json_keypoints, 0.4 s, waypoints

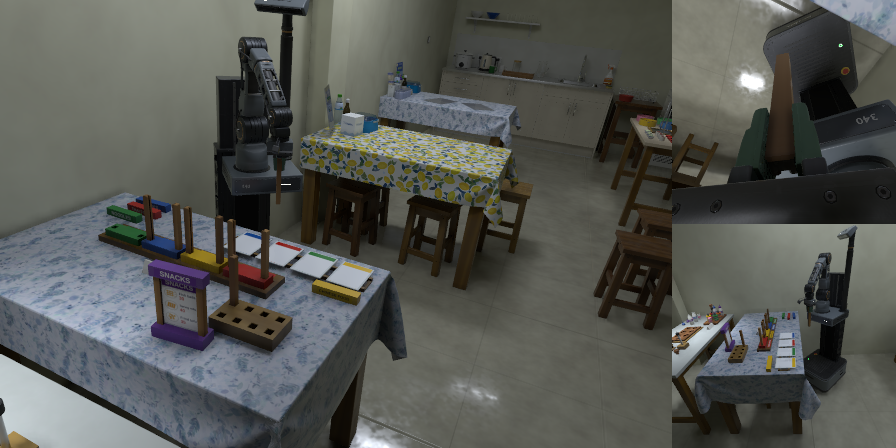R 327 51 255, 0 0 -100, -20 -98 0, 18. Base. Camera 2018 -391 839, -84 35 -42, 34 94 8
{"arm": {"points": [327.0, 50.5, 374.6, 331.1, 69.2, 254.7, 323.4, 32.4, 254.6]}, "base": [0.0, 0.0, 0.000]}

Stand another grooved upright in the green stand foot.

{"arm": {"points": [325.8, -72.0, 371.7, 332.1, -63.6, 251.7, 319.6, -79.7, 251.6]}}
